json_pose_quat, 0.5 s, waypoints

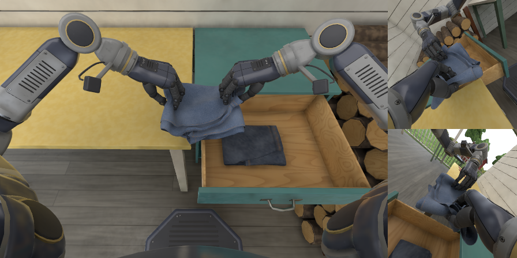R 426 -106 937, -1 28 -96, 0 96 28, 8, tips 17 38 124, 18 62 126, 3 60 125, -13 56 122, -27 55 109. L 420 65 937, 0 -17 -98, 0 98 -17, 4, tips 19 -41 123, 27 -60 125, 5 -60 125, -13 -54 122, -28 -55 109. Base. Head 0 58. Camera 103 -2 1313, 53 0 -85, 0 -100 0
{"right": {"position": [0.426, -0.106, 0.937], "rotation": [0.003, 0.000, -0.990, -0.142], "gripper": 0.008, "thumb": [0.017, 0.038, 0.124], "index": [0.018, 0.062, 0.126], "middle": [0.003, 0.060, 0.125], "ring": [-0.013, 0.056, 0.122], "little": [-0.027, 0.055, 0.109]}, "left": {"position": [0.420, 0.065, 0.937], "rotation": [0.001, 0.002, 0.996, -0.087], "gripper": 0.004, "thumb": [0.019, -0.041, 0.123], "index": [0.027, -0.060, 0.125], "middle": [0.005, -0.060, 0.125], "ring": [-0.013, -0.054, 0.122], "little": [-0.028, -0.055, 0.109]}, "base": [0.000, 0.000, 0.000], "head": [0.000, 1.012]}

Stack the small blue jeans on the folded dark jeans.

{"right": {"position": [0.425, -0.106, 0.938], "rotation": [0.003, 0.000, -0.990, -0.140], "gripper": 0.000, "thumb": [0.022, 0.078, 0.100], "index": [0.020, 0.035, 0.114], "middle": [0.004, 0.047, 0.119], "ring": [-0.013, 0.055, 0.121], "little": [-0.028, 0.055, 0.109]}, "left": {"rotation": [0.001, 0.003, 0.996, -0.087], "gripper": 0.000, "thumb": [0.021, -0.078, 0.100], "index": [0.020, -0.037, 0.115], "middle": [0.005, -0.046, 0.119], "ring": [-0.012, -0.054, 0.122], "little": [-0.028, -0.054, 0.109]}, "base": [-0.026, -0.122, 0.002], "head": [-0.002, 1.011]}
